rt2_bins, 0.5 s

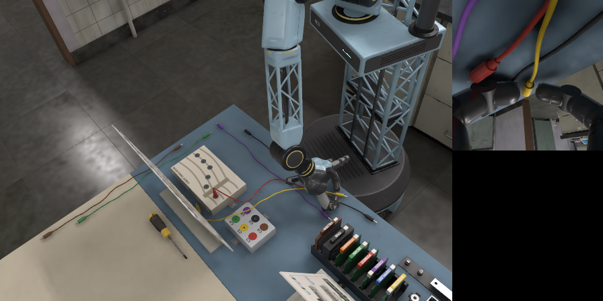R 372 473 10, -52 21 -83, -53 -84 12, 16, tips 0 -21 157, 30 125 157, 0 19 160, -30 124 158. Base. Camera 817 1085 1157, -12 -63 -77, -93 34 -13

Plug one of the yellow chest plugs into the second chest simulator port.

0 128 128 128 128 128 128 244 128 132 128 128 128 128 128 124 128 128 128 128 128 128 128
